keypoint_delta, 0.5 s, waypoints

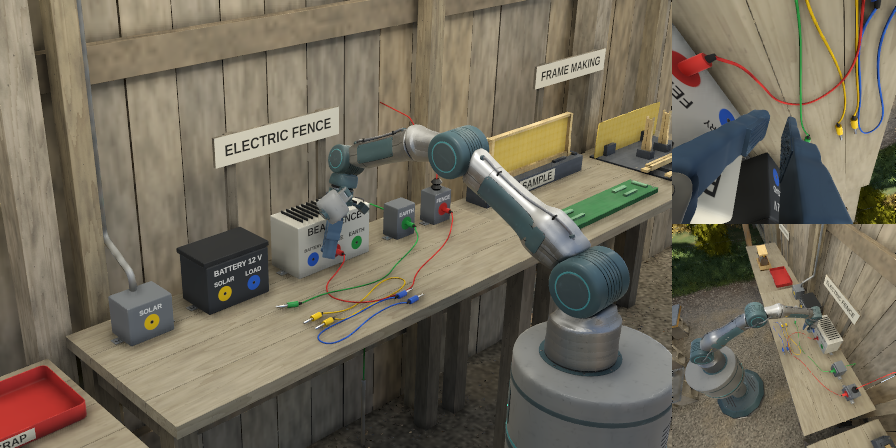R -19 1017 2122, -19 95 -25, 11 -23 -97, 20. Base. Camera 1111, 0 40 92, 100 0 0

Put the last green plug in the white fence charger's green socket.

R398542403514499468533492475 B500500500
